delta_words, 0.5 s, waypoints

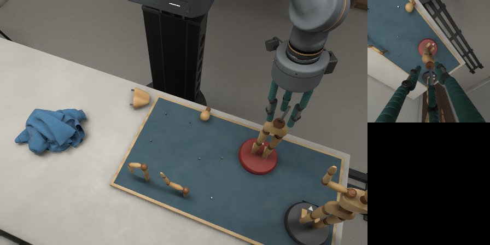R 255 595 357, 10 99 -11, 38 6 92, 43. Base. Camera 891, 1 87 49, 100 -1 0

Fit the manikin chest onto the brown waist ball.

R left 86 down 6 away 22 tipnear 1 cw 6 tipright 3 open 10 B500500500
